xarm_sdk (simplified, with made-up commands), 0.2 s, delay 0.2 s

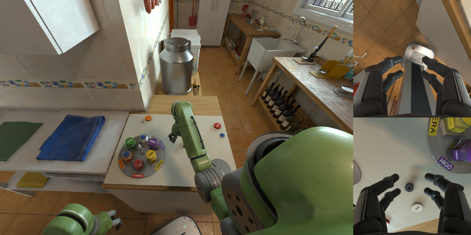R 466 -243 113, 0 0 -100, 80 60 0, 54, tips 19 -35 146, 18 35 146, -18 35 147, -18 -35 146. L 243 188 98, 0 0 -100, 36 -93 0, 40, tips 18 28 147, 18 -28 146, -18 -28 146, -18 28 147. Base. Camera 102 -36 769, 61 -30 -74, -45 -89 0
right.set_servo_cartesian([466.2, -242.7, 112.9, 179.9, -0.2, 126.9])
right.set_gripper_position(363)
right.move_thumb(18.6, -34.8, 146.4)
right.move_index(18.4, 35.0, 146.0)
right.move_middle(-18.4, 35.4, 146.6)
right.move_ring(-18.4, -34.8, 146.3)
left.set_servo_cartesian([243.1, 187.9, 98.5, 179.9, -0.2, 21.0])
left.set_gripper_position(271)
left.move_thumb(18.4, 28.2, 146.9)
left.move_index(18.4, -28.0, 146.5)
left.move_middle(-18.4, -28.0, 146.5)
left.move_ring(-18.4, 27.9, 146.6)
base.move(0.0, 0.0, 0.0)

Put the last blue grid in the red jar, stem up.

right.set_servo_cartesian([460.7, -366.1, 92.4, 179.9, -0.1, 143.5])
right.move_thumb(18.7, -34.9, 146.5)
right.move_index(18.4, 34.9, 146.1)
right.move_middle(-18.4, 35.1, 146.6)
right.move_ring(-18.4, -34.6, 146.3)
left.set_servo_cartesian([243.1, 187.9, 98.5, 180.0, -0.2, 21.0])
left.set_gripper_position(268)
left.move_index(18.4, -27.6, 146.7)
left.move_middle(-18.4, -27.6, 146.7)
left.move_ring(-18.4, 28.2, 146.7)
base.move(-0.1, -0.1, 0.0)
